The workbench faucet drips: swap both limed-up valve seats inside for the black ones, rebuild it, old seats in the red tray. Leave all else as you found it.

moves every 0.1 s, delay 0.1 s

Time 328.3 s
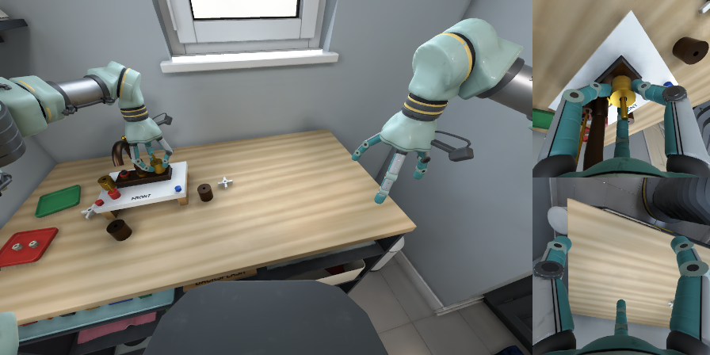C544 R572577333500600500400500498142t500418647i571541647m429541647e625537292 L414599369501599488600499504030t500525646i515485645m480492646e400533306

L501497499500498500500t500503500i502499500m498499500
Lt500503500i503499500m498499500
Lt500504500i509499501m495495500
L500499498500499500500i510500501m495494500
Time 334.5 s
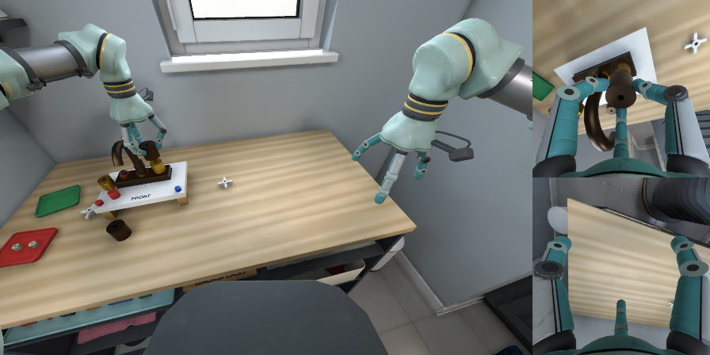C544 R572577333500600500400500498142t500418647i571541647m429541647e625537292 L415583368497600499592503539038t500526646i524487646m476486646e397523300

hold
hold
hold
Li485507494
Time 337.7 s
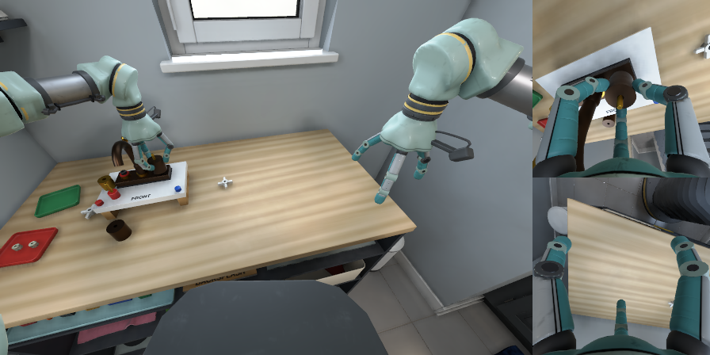C544 R572577333500600500400500498142t500418647i571541647m429541647e625537292 L415596368498600499592502539038t500526646i524486646m476486646e394531301

hold
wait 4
Lt500492497i490505496m510505496
L500499499500501500500t500498499i498501499m503501499
Lt500501500i501500500m499500500
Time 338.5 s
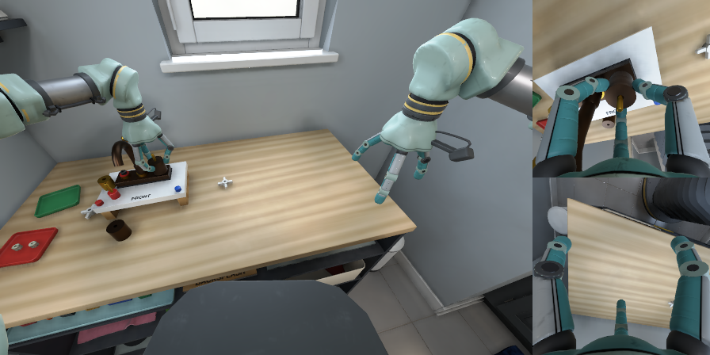C544 R572577333500600500400500498142t500418647i571541647m429541647e625537292 L415596368498600499592502539039t500527646i524486646m476486646e394531301

L500497499500502500500t500503500i502499500m498499500
L500487498t500503500i503498500m497499500
L503476499t500501500i500499500m500500499
L516473500500501500500t500506500i504497500m496498500
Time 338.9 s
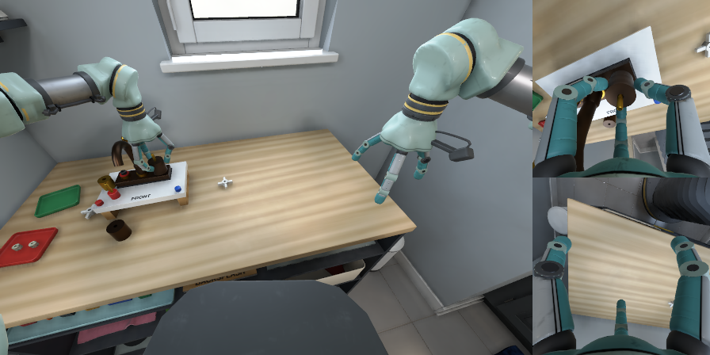C544 R572577333500600500400500498142t500418647i571541647m429541647e625537292 L415594368498600499593502537045t500530646i527484646m474485646e394530301

L532479502500502501500i504498500
L548497504500504501500m496497501
L558516506500504501500t500502500
L563531506500505501500
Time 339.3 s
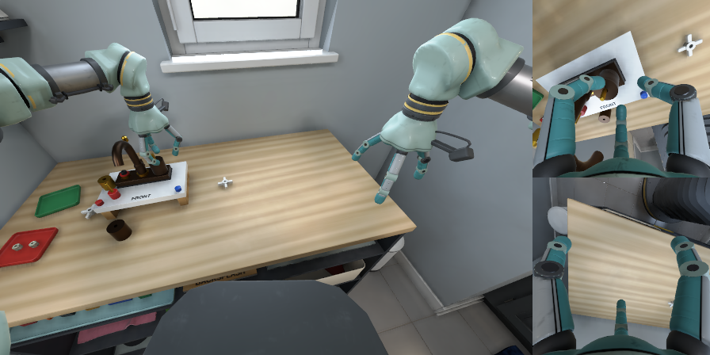C544 R572577333500600500400500498142t500418647i571541647m429541647e625537292 L427591370497600499594503535054t500535646i530482646m470482647e400528305

L564539506500504501500i501500501
L564542506500505501500m499500500
L563543505500504501500
L562543505500504501500
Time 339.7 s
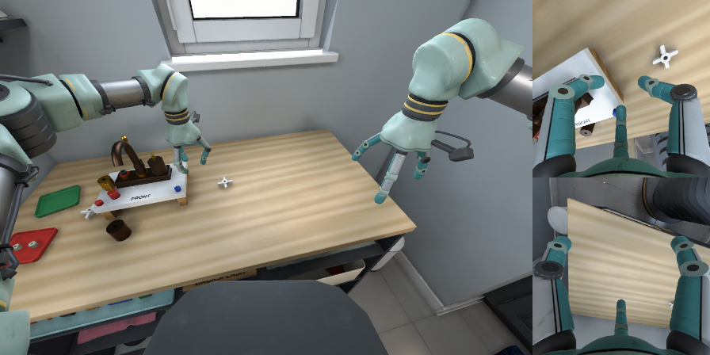C544 R572577333500600500400500498142t500418647i571541647m429541647e625537292 L446603372496600499595504530056t500536646i531482647m469482647e411534313

L559541505500504501500
L550535504500504500500
L539527503500503500500
L524517501
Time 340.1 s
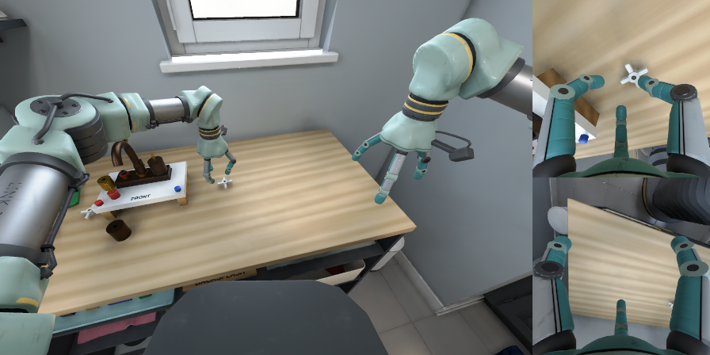C544 R571577333500600500400500498142t500418647i571541647m429541647e625537292 L462615374495600499596505526056t500536646i531482647m469482647e423542318

L512508500
hold
hold
hold
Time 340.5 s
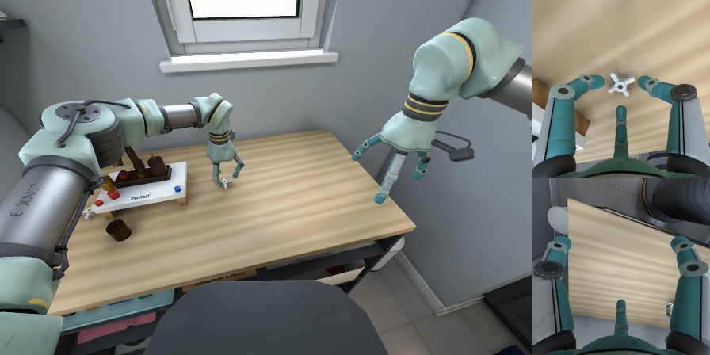C544 R571577333500600500400500498142t500418647i571541647m429541647e625537292 L465617374495600499596505526056t500536646i531482647m469482647e426543319

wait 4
L498499498
hold
hold
hold
L499498499
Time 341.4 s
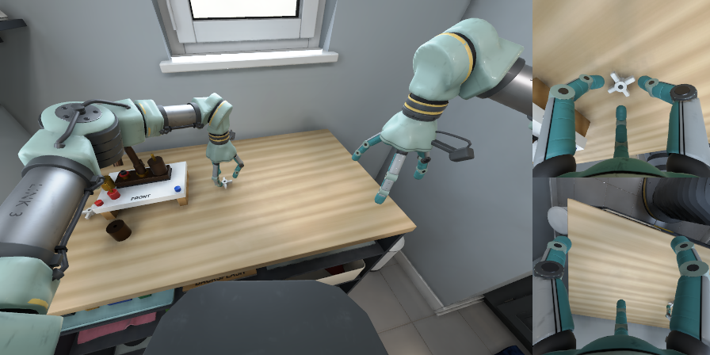C544 R571577333500600500400500498142t500418647i571541647m429541647e625537292 L465617374495600499596505526056t500536646i531482647m469482647e426543319

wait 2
L499505498500498500500
L499512498500496500500
L499518498500496500500
L499518498500497500500t500497500i496502500m504502500
L499513498t500489500i490505500m509505500
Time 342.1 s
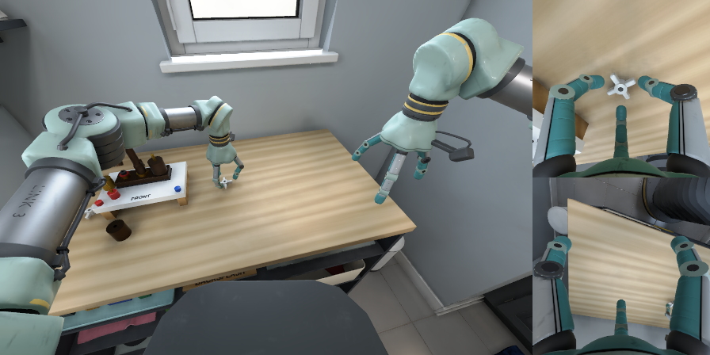C544 R571577333500600500400500498142t500418647i571541647m429541647e625537292 L465621374495600499596505529056t500536646i531482647m469482647e426546320

L499507498500500500500t500497500i495503499m505503499
L499502498500501500500t500499500i498501500m502501500
L499501498t500498499i498502499m502502499
L499500499500502500500t500493499i493505498m507504498
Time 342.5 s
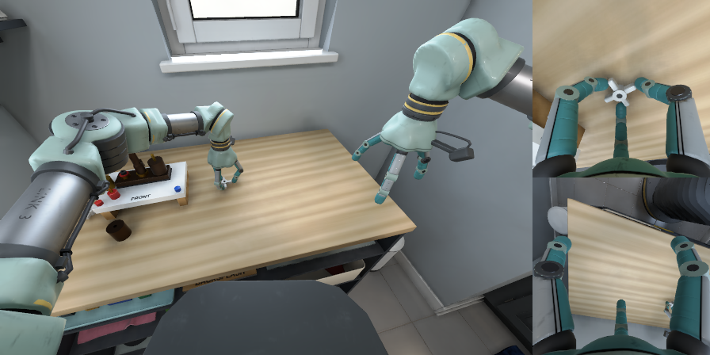C544 R571577333500600500400500498142t500418647i571541647m429541647e625537292 L465623374495600498596506529044t500531646i525485647m475485646e426547320

Lt500492498i491506497m508505497
L499500499500502500500
L498498498t500493498m506505498
L491491497i496505498m504505499
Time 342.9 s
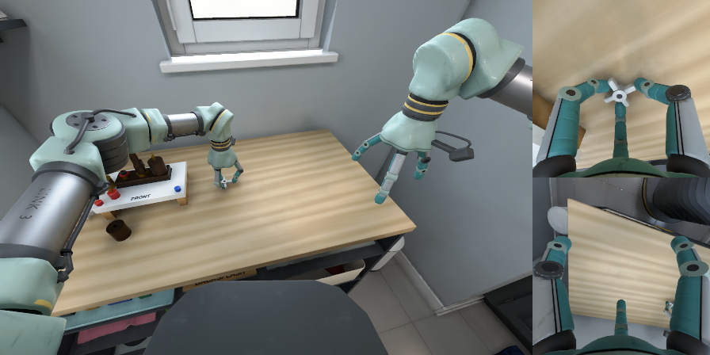C544 R571577333500600500400500498142t500418647i571541647m429541647e625537292 L465623374495600499596505527038t500529646i521486646m479486645e426547320

L481481496500501499500
L468466495
L456454494
L448446493500501499500
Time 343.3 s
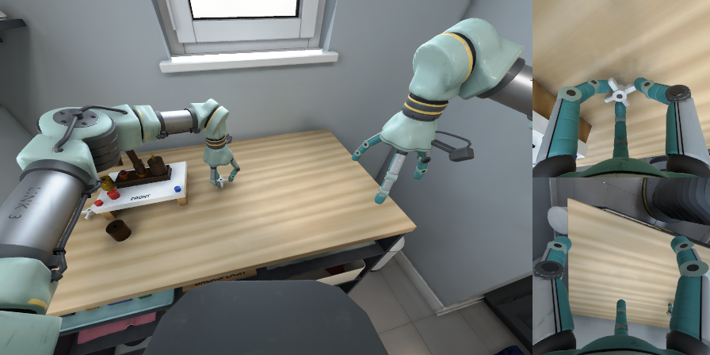C544 R571577333500600500400500498142t500418647i571541647m429541647e625537292 L459618373495600499596505526037t500530646i521486646m479486646e419542317

L445442493501501499500
L444441492
L444441492500501499500t500492498i497506498m503506498
L443441492500501499500
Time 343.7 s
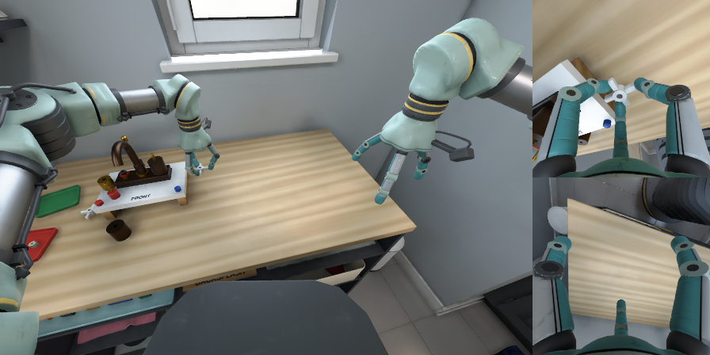C544 R572577333500600500400500498142t500418647i571541647m429541647e625537292 L445603372496600499597504526037t500530647i521486646m479486646e411534312

L443441492500501499500
L441445492500501498500
L442452492
L452472493
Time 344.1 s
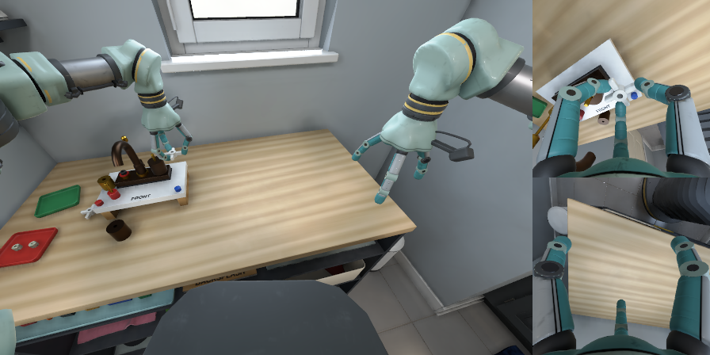C544 R572577333500600500400500498142t500418647i571541647m429541647e625537292 L428586370498600500597502525037t500530647i521487645m479487646e402525305

L466492494
L481503496i498506498m502505498
hold
L497502499
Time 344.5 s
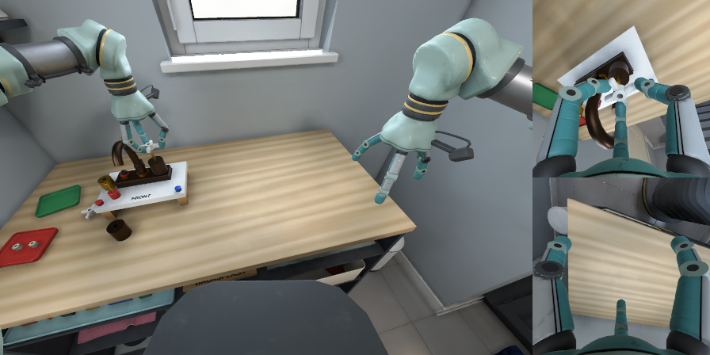C544 R572577333500600500400500498142t500418647i571541647m429541647e625537292 L416581368499600499597501524037t500530647i521487645m479487645e397523300

hold
hold
hold
Lt500491497i499505499m501506499
hold
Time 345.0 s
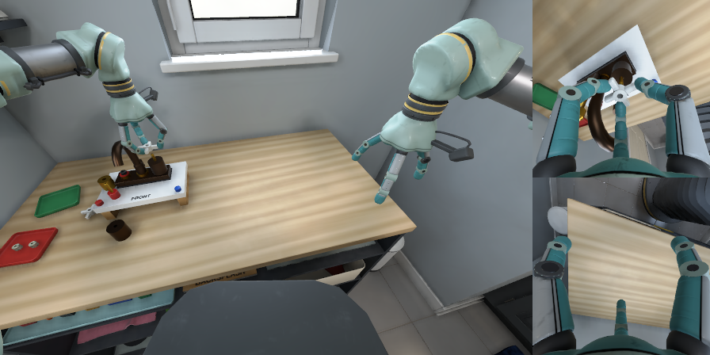C544 R572577333500600500400500498142t500418647i571541647m429541647e625537292 L415581368499600499597502524037t500530647i521487645m479487645e397523300

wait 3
L501498498
hold
hold
L501499498
hold
hold
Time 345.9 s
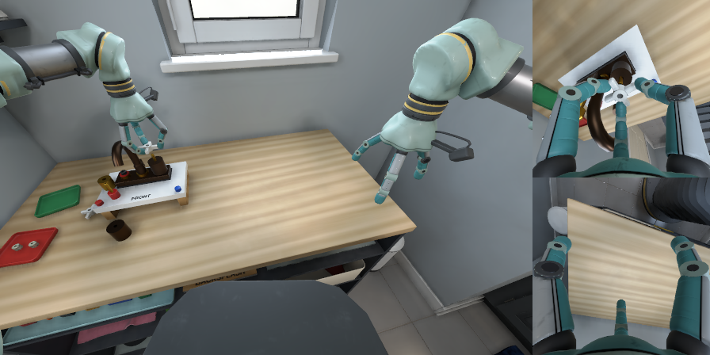C544 R572577333500600500400500498142t500418647i571541647m429541647e625537292 L415581368499600499597502524037t500530647i521487645m479487645e397523300

hold
L500500499
L500502499
L500504499
L500506499501500499500
L500507498
